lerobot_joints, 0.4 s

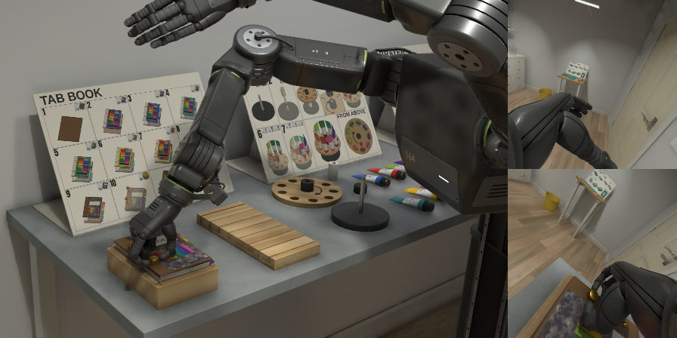R joints 101 20 -123 86 -112 39 -117, 611 -44 60, -2 -1 -100, 94 34 -2, 10, tips 14 23 90, 15 55 91, 5 37 55, -8 33 50, -18 33 45. L joints 135 25 -105 89 -110 69 -38, 627 47 490, 66 -54 -53, -63 -77 0, 81, tips 13 10 103, 18 -89 104, 3 -90 105, -11 -90 102, -24 -88 86. Torso joints 707. Base. Camera 791 1031 643, -29 -89 -35, -95 30 4
{"right_j1.pos": 101.3, "right_j2.pos": 20.4, "right_j3.pos": -123.4, "right_j4.pos": 85.6, "right_j5.pos": -112.2, "right_j6.pos": 38.5, "right_j7.pos": -117.2, "right_grip.pos": 12, "right_thumb_x.pos": 14.3, "right_thumb_y.pos": 23.1, "right_thumb_z.pos": 90.2, "right_index_x.pos": 15.4, "right_index_y.pos": 54.7, "right_index_z.pos": 91.3, "right_middle_x.pos": 5.3, "right_middle_y.pos": 36.6, "right_middle_z.pos": 54.7, "right_ring_x.pos": -8.1, "right_ring_y.pos": 33.5, "right_ring_z.pos": 50.0, "right_little_x.pos": -18.1, "right_little_y.pos": 33.3, "right_little_z.pos": 44.8, "left_j1.pos": 134.6, "left_j2.pos": 24.6, "left_j3.pos": -105.3, "left_j4.pos": 89.1, "left_j5.pos": -110.5, "left_j6.pos": 68.7, "left_j7.pos": -38.3, "left_grip.pos": 100, "left_thumb_x.pos": 12.7, "left_thumb_y.pos": 10.3, "left_thumb_z.pos": 103.3, "left_index_x.pos": 17.7, "left_index_y.pos": -89.0, "left_index_z.pos": 104.3, "left_middle_x.pos": 3.3, "left_middle_y.pos": -89.5, "left_middle_z.pos": 105.3, "left_ring_x.pos": -10.5, "left_ring_y.pos": -90.1, "left_ring_z.pos": 102.1, "left_little_x.pos": -23.6, "left_little_y.pos": -87.9, "left_little_z.pos": 85.7, "t1.pos": 707.1, "forward.pos": 0.0, "left.pos": 0.0, "turn_left.pos": 0.0}

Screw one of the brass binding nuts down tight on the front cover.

{"right_j1.pos": 100.7, "right_j2.pos": 22.2, "right_j3.pos": -123.4, "right_j4.pos": 83.0, "right_j5.pos": -100.5, "right_j6.pos": 30.2, "right_j7.pos": -140.5, "right_grip.pos": 6, "right_thumb_x.pos": 14.3, "right_thumb_y.pos": 27.9, "right_thumb_z.pos": 90.2, "right_index_x.pos": 14.9, "right_index_y.pos": 52.8, "right_index_z.pos": 90.3, "right_middle_x.pos": 5.3, "right_middle_y.pos": 36.7, "right_middle_z.pos": 62.5, "right_ring_x.pos": -8.1, "right_ring_y.pos": 33.5, "right_ring_z.pos": 55.8, "right_little_x.pos": -18.1, "right_little_y.pos": 32.4, "right_little_z.pos": 49.7, "left_j1.pos": 134.6, "left_j2.pos": 24.6, "left_j3.pos": -105.3, "left_j4.pos": 89.0, "left_j5.pos": -110.5, "left_j6.pos": 68.7, "left_j7.pos": -38.3, "left_grip.pos": 100, "left_thumb_x.pos": 12.7, "left_thumb_y.pos": 10.3, "left_thumb_z.pos": 103.3, "left_index_x.pos": 17.7, "left_index_y.pos": -89.0, "left_index_z.pos": 104.3, "left_middle_x.pos": 3.3, "left_middle_y.pos": -89.5, "left_middle_z.pos": 105.3, "left_ring_x.pos": -10.5, "left_ring_y.pos": -90.1, "left_ring_z.pos": 102.1, "left_little_x.pos": -23.6, "left_little_y.pos": -87.9, "left_little_z.pos": 85.7, "t1.pos": 707.1, "forward.pos": 0.0, "left.pos": 0.0, "turn_left.pos": 0.0}
